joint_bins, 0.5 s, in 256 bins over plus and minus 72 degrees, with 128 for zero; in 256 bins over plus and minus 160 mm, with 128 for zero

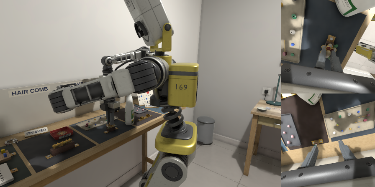R joints 111 50 -111 109 -79 81 -101, 422 -213 159, 0 0 -100, 39 92 0, 59. L joints 72 13 -90 111 72 -93 169, 309 -20 50, 0 0 -100, -95 33 0, 15. Torso joints 419. Base. Camera -125 729 417, 32 -92 -24, -94 -33 0

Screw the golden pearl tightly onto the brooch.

128 128 128 128 128 128 128 137 131 128 125 128 130 131 90 18 128 128 128 128
